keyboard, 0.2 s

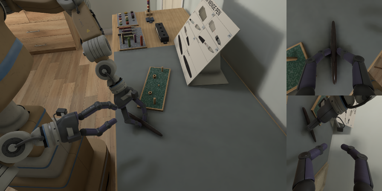R -110 400 306, 82 24 52, 17 -97 17, 36, tips 0 -27 146, 0 26 146. L -34 544 381, 46 80 -37, -63 0 -78, 12, tips 0 14 146, 0 -15 146. Base. Camera 560, -3 72 69, 100 5 0

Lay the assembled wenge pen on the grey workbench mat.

L> q1 x12 thumb 0 9 4 index 0 -14 7
